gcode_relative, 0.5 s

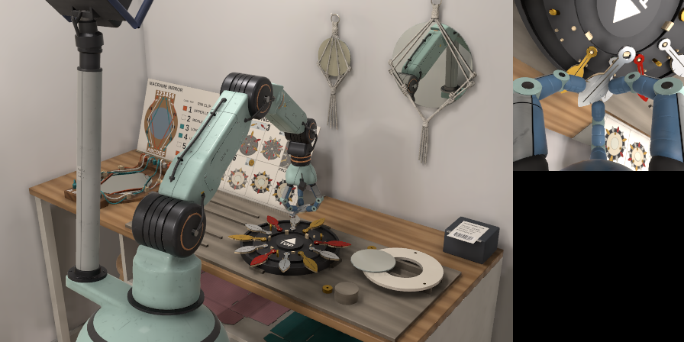R 582 97 97, 1 -1 -100, -15 99 -1, 30, tips 0 -26 133, 19 11 132, -19 11 133. Base. Camera -857 -932 950, 71 59 -38, 64 -77 -2

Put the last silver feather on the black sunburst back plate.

G91 G1 X18.6 Y-76.5 Z-17.3 A0.4 B-1.0 C-28.4 S15.5
